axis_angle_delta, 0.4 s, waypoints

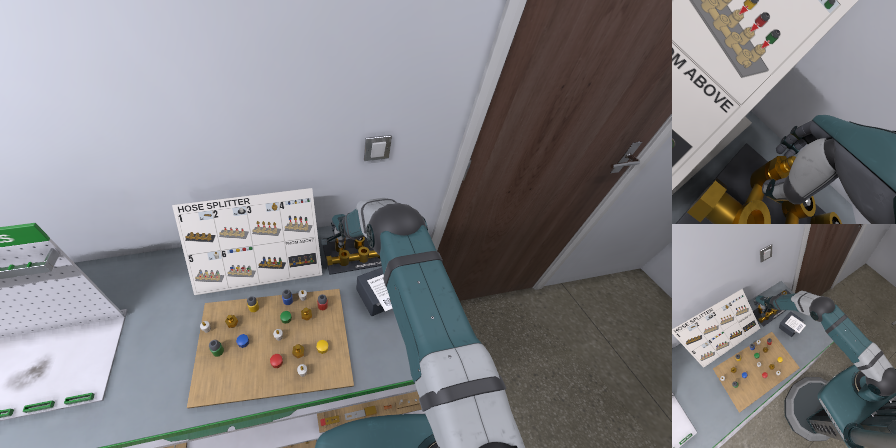R 766 148 70, 9 2 -100, 98 18 9, 41, tips 15 19 125, 24 75 125, 6 75 126. Base. Camera 20 172 928, 69 -1 -73, -2 -100 0

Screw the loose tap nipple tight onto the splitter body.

position: -1.5 2.1 0.2; rotation: -0.16 0.70 0.70 2.9; gripper: 4.1; thumb: 0.0 0.0 0.0; middle: 0.0 0.0 0.0
base: 0.0 0.0 0.0
